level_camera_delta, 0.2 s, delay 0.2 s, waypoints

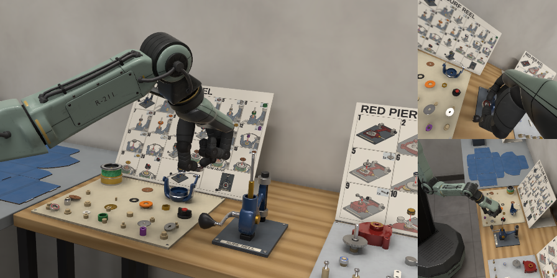R -5 289 869, -2 100 3, 66 -1 75, 5, tips 22 38 129, 24 72 131, 8 52 82, -13 50 72. Base. Camera 440, 1 25 97, 100 -5 0

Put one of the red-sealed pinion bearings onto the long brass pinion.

R569439506500472500495t501505498i501496498m500501497r500501498 B500500500
